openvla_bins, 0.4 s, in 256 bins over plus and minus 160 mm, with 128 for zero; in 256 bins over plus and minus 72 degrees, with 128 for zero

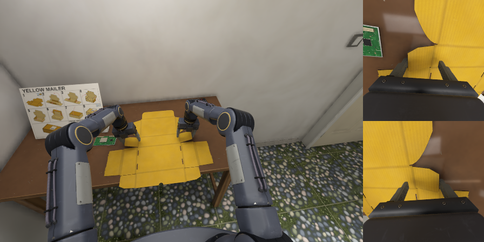R 23 84 948, -17 71 68, 98 3 21, 81. L -288 112 919, 17 68 71, 98 -21 -3, 81. Base. Camera 765, 0 -71 -71

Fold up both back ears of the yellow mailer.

106 109 104 126 118 138 89 150 104 109 130 139 118 89 128 128 128
